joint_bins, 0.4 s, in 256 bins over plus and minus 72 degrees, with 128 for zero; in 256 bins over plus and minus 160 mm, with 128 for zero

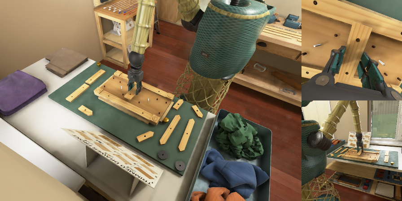R joints 140 3 4 121 -17 -15 3, 638 -200 88, 8 1 -100, 25 -97 1, 44. Torso joints 614. Base. Camera 1118 338 825, -50 -41 -76, -69 72 7

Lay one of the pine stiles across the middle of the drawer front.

125 127 127 127 128 131 128 79 128 128 128 128
